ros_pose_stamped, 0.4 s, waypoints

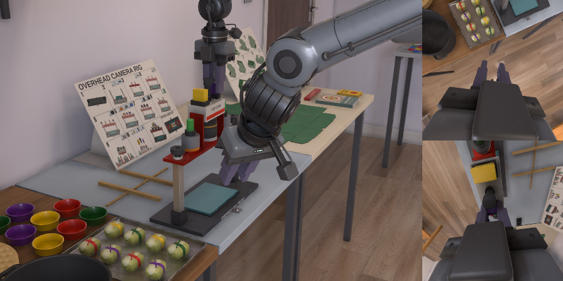R 495 -55 1104, 1 1 -100, 94 -34 0, 23. L 377 422 1076, 33 -46 -83, -81 -58 0, 25. Base. Camera 266 1311 1480, 16 -92 -35, -99 -17 0
right_pose: {position: {x: 0.4947, y: -0.0553, z: 1.1040}, orientation: {x: -0.818, y: -0.575, z: -0.006, w: 0.002}}
right_gripper: {position: 0.0227}
left_pose: {position: {x: 0.3770, y: 0.4222, z: 1.0756}, orientation: {x: 0.850, y: -0.438, z: 0.262, w: 0.134}}
left_gripper: {position: 0.0255}
base: {forward: 0.0000, left: 0.0000, turn_left: 0.000}

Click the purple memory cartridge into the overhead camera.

right_pose: {position: {x: 0.4927, y: -0.0556, z: 1.0993}, orientation: {x: -0.820, y: -0.572, z: -0.001, w: 0.002}}
right_gripper: {position: 0.0121}
left_pose: {position: {x: 0.3758, y: 0.4221, z: 1.0760}, orientation: {x: 0.850, y: -0.437, z: 0.261, w: 0.134}}
base: {forward: 0.0001, left: -0.0003, turn_left: 0.000}
